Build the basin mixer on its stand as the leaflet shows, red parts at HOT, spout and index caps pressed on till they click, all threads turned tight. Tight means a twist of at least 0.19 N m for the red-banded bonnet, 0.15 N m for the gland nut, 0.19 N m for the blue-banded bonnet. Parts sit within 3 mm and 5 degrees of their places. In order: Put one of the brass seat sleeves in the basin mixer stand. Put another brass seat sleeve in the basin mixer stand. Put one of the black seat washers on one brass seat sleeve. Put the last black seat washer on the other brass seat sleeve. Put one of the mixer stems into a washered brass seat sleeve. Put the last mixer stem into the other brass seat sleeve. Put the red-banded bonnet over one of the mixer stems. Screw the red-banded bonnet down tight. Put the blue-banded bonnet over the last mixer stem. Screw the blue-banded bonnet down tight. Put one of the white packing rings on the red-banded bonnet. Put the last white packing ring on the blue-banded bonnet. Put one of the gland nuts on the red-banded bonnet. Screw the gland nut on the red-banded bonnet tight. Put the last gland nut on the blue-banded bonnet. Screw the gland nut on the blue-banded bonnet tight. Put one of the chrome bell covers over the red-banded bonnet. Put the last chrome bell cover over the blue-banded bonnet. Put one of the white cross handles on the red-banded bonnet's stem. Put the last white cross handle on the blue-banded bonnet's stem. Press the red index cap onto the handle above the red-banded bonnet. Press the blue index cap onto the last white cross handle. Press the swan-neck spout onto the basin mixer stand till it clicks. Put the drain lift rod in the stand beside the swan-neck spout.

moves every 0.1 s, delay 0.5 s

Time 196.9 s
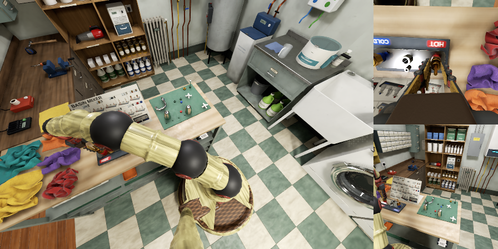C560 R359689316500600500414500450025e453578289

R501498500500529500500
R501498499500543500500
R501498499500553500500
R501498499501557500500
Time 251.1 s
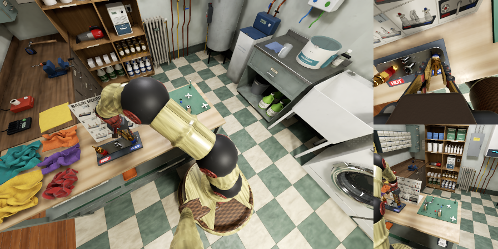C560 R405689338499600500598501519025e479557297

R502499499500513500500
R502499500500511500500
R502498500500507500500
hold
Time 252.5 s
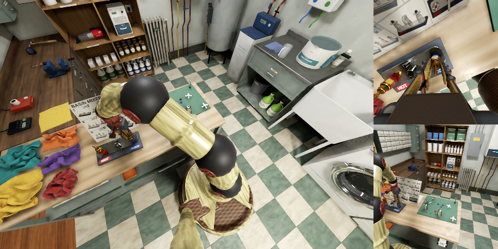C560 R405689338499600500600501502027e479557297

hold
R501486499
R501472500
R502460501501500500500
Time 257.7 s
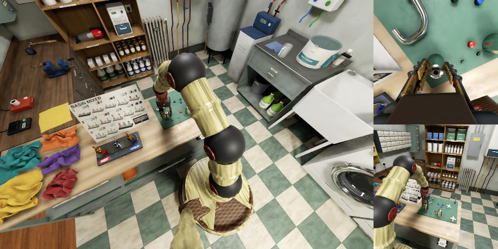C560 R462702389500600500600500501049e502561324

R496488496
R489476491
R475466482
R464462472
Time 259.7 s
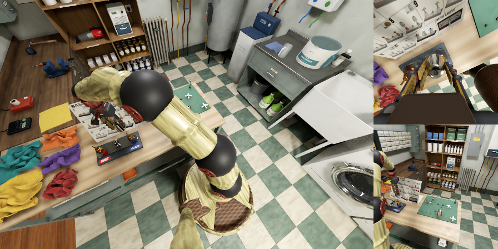C560 R395662341500600501600500501049e482552296

R469508476
R484508486
R496504495
R501499499
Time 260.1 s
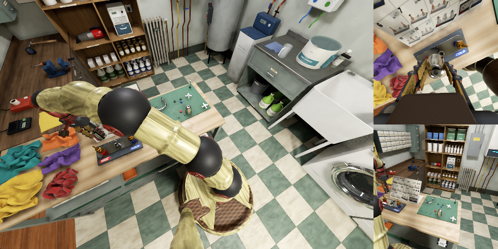C560 R372658325500600500600500501049e469559290

hold
hold
R501507499
R501517498
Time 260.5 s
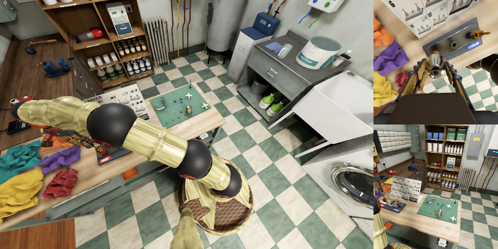C560 R360662316500600500600500501049e460568287

R502524498
R502526499
R503528500
R503528500
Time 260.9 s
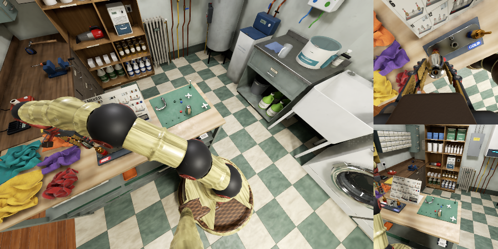C560 R359662316499600500600501501049e459568287

R502521499
R501512499
R502507499
R502506499
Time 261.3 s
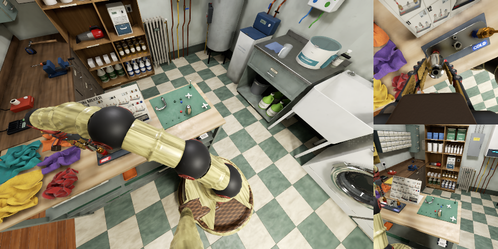C560 R360674316500600500600500501049e457571288

R502505499
R501505500
hold
R502499499
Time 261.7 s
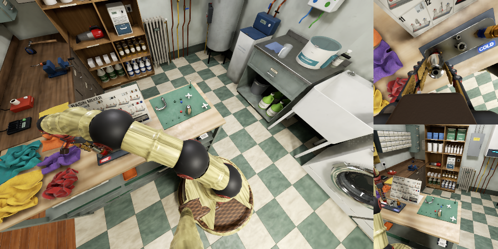C560 R360683316499600500600501501049e455575288

hold
R502497499
hold
hold
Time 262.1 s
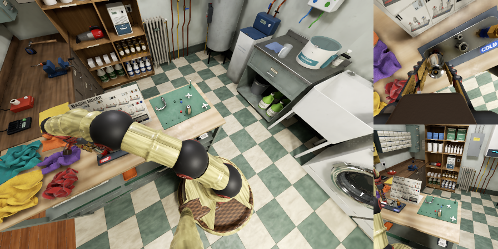C560 R360687316500600500600500501049e454577288

R501503500
R502508499
R502511499
R501510499
R502508499
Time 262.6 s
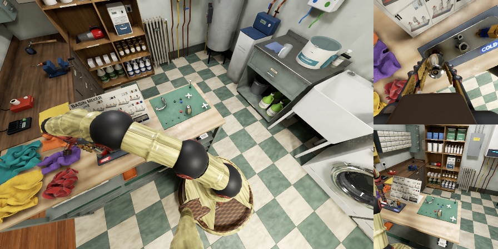C560 R360687316499600500600501501049e454577288

R502506499
R502504500
R502503500
R502501499
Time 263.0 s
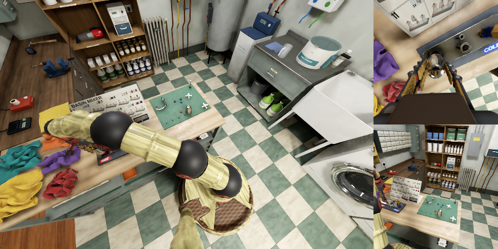C560 R360691316499600500600501501049e453579289

hold
hold
hold
R502499499500500500512
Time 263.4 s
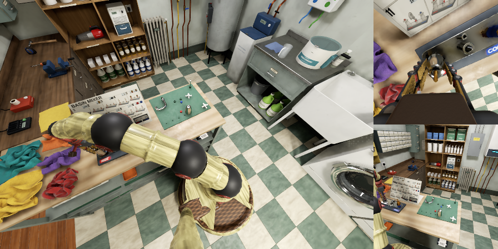C560 R360695316499600500600501501049e452580289

hold
hold
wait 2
R501497500
hold
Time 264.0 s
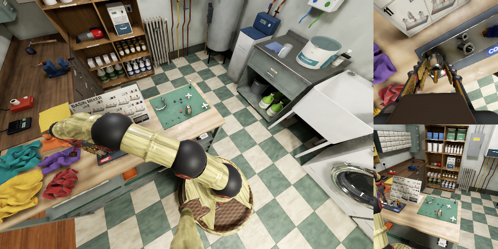C560 R360695316499600500600501501049e452581289

hold
hold
hold
hold
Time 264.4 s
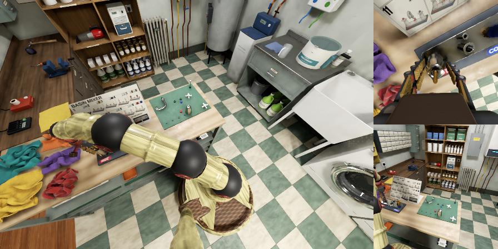C560 R360696316500600500600500501061e452581289

R502497499
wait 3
R501486499
R501472499
R501456500
R503449500
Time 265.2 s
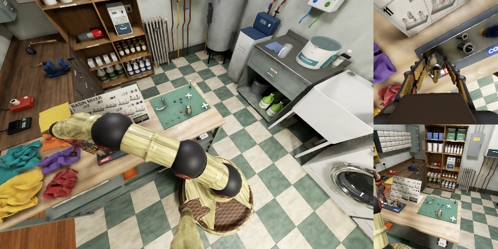C560 R360695316499600500600501501061e452581289

R506455503
R514470507
R529482517
R543486526
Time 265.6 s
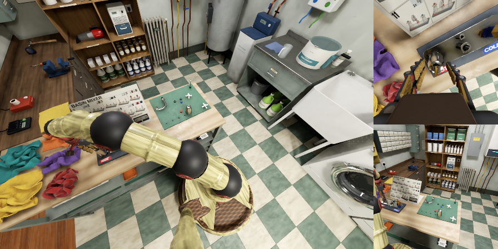C560 R360688315499600500600501501061e454578288

R553491531
R556495532
R556500532
R555502532
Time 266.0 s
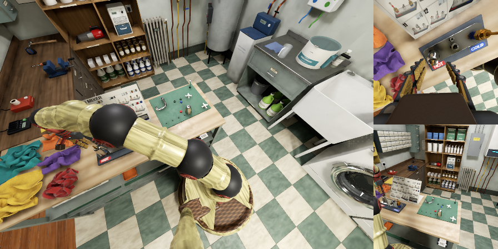C560 R364672318499600500600501501061e459570288

R554503532
R555504532
R556504532
R556504532
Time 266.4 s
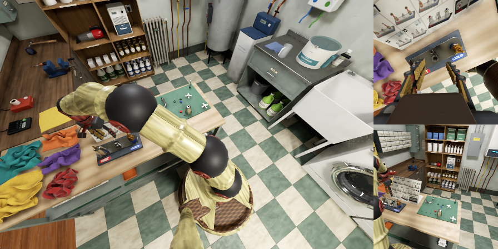C560 R386670332498600500600502501061e472558292

R555505532
R555506532
R554506532
R555506533
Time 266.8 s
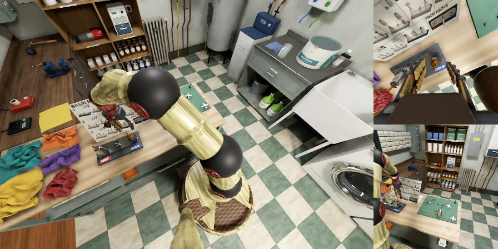C560 R409672346499600500600501501061e486551296

R555507533
R555506532
R554507532
R555508532
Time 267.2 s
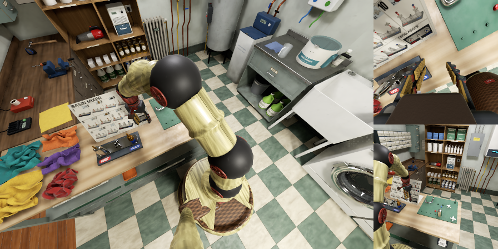C560 R433675360499600500600501501061e497548301

R555508533
R554507533
R554507533
R554507533
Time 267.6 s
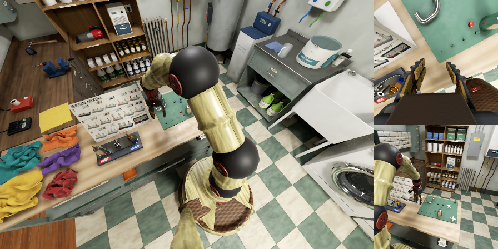C560 R456679374499600500600501501061e506547306

R552507531
R547506528
R534503521
R521501513
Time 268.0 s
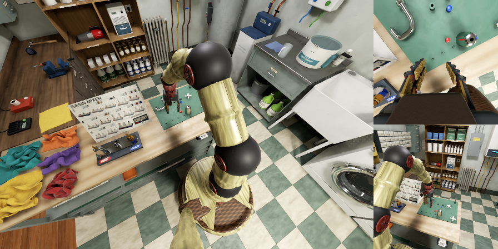C560 R479683388499600500600501501061e514548313

R510500506
hold
R500498499500500500500
hold
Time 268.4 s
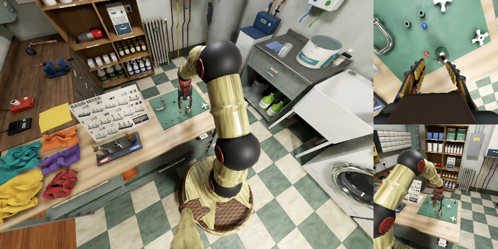C560 R500686400499600500600501501061e522551321

hold
hold
hold
R500499499
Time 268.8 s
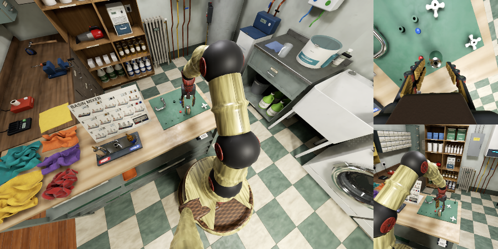C560 R504687403500600500600500501061e524552323

R499499499
hold
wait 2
R502508499
R503519499
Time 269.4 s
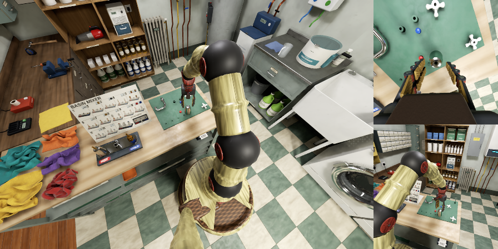C560 R504687403499600500600501501061e524552323

R502528499
R501530500
R501523498
R501513498
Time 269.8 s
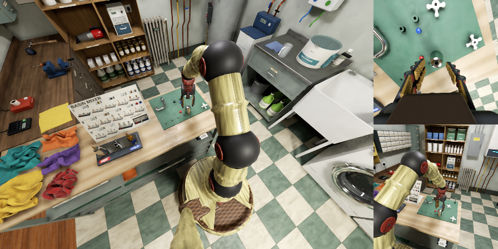C560 R504687403499600500600501501061e524552323

R501503499
hold
hold
R500499499500500500479
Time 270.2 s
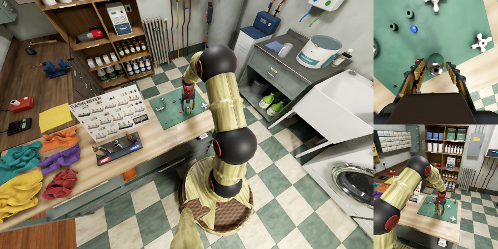C560 R504700403500600499600500501061e523558329

hold
hold
hold
hold
